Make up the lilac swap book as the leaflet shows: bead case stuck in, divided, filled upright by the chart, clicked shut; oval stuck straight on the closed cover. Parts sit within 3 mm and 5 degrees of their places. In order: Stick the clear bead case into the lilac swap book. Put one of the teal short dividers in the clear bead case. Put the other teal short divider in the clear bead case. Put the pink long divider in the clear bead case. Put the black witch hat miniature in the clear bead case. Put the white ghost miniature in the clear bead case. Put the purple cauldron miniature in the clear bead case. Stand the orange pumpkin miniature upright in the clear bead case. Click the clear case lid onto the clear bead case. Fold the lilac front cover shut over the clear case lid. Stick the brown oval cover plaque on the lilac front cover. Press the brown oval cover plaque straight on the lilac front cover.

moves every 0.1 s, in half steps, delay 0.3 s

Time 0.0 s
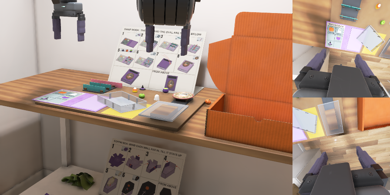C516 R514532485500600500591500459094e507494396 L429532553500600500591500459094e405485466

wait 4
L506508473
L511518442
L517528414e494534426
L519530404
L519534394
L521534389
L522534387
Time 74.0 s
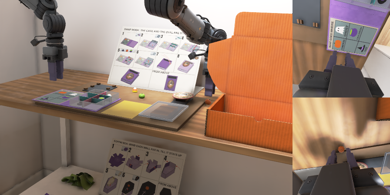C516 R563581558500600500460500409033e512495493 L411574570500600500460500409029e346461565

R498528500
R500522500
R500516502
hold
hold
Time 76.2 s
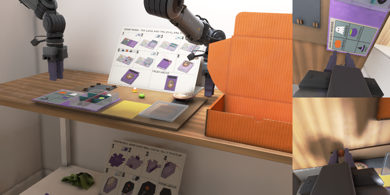C516 R559577558503600500466501406024e511495489 L411574570500600500460500409029e346461565

R384500497498452486500
R385500500500450488500
R385502500500452488500
R385500500502452488500
R385500502504452487500
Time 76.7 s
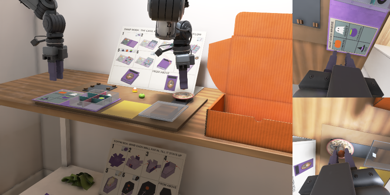C516 R531575558515599501505500400024e514497474 L411574570500600500460500409029e346461565

R383500501506452487500
R383500503506452487500
R383500503506452489500
R381498503509452491500e478500528
R381498503511452490500e472498527
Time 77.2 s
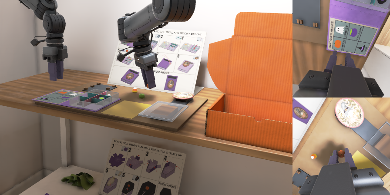C516 R495575558525595516554500416024e516497478 L411574570500600500460500409029e346461565

R385500502511454492500e463496522
R395502503509460494500e458494517
R411504502508468497500e460494515
R438512502506476497500
R460518500504482497500
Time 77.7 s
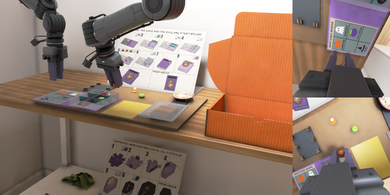C516 R466575559523591534583500444024e507496485 L411574570500600500460500409029e346461565

R482512499502490500500
R494504499
hold
hold
hold
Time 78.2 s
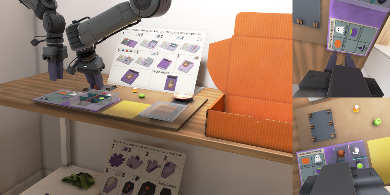C516 R454578559519589541591500459024e502495486 L411574570500600500460500409029e346461565

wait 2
R502510502
R502522502
R500528500
R500526498
R500522500
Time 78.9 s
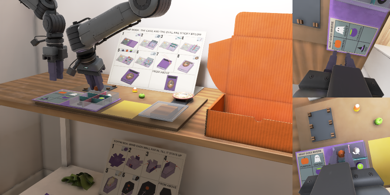C516 R454581559519589541591499459024e501495486 L411574570500600500460500409029e346461565

R502516500500498500500
R500508500
hold
hold
R500500500500500500510
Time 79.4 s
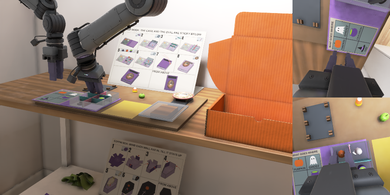C516 R454586559519589541591500460024e499494486 L411574570500600500460500409029e346461565

R500500500500500500504
hold
hold
hold
hold
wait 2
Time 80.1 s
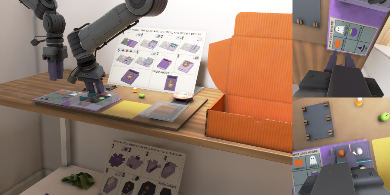C516 R454586559519589541591500459028e499494486 L411574570500600500460500409029e346461565

R500482500
R500466500 L504500497
R500460500 L522500488
R504462497500498500500 L545502475
R526468484496484503500e566510483 L567504463
R553478465490466504500 L580504455
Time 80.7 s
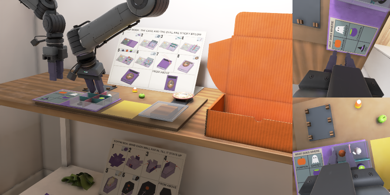C516 R454579559519589541591500460028e501495485 L413574569500600500460500409029e347462565

R579490451488458502500 L593502450
R586500442486454502500 L593502448
R591504437484450503500 L593504446
R595504436484448501500 L595504446
R595504436484446499500 L595502446
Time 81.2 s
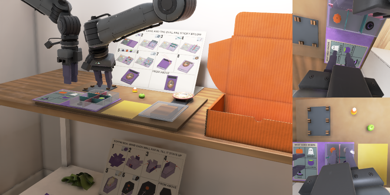C516 R469574549504593537599500489028e528496472 L435575557500600500460500409029e362477561

R593504436485446496500e568464434 L595502448
R595506434485446496500e563464451 L595504448
R597506434485446494500 L595504448
R597504436485448492500 L595502448
R597504436484448490500 L595502446
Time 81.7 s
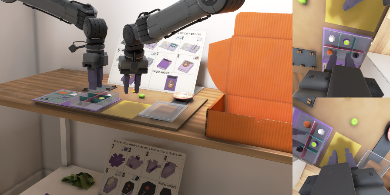C516 R495575531492597521592499540028e549486452 L462576542500600500460500409029e384490553

R597506436486448490500 L593502446
R596506440488450490500 L589502451
R586508445490456489500 L580506457
R570512454492464491500 L565510465
R548518470495474493500 L543516475
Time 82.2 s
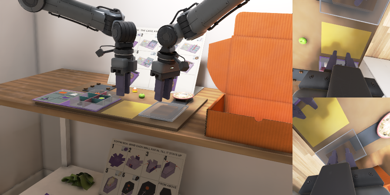C516 R520576515494600506564499576028e566475448 L485576529500600500459500409029e409495545

R530522483497482494500 L526520486
R511514492500490498500 L509514494
hold
R500500500
hold
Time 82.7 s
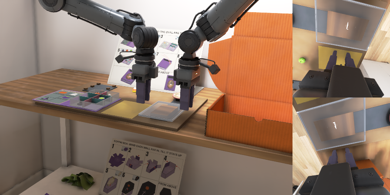C516 R535580506500600500541500591028e572470448 L499580521500600500459500409029e422493543

hold
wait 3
R502512500 L502510500
R502522500 L502520500
R500522500 L500522500
R498520500 L502520500
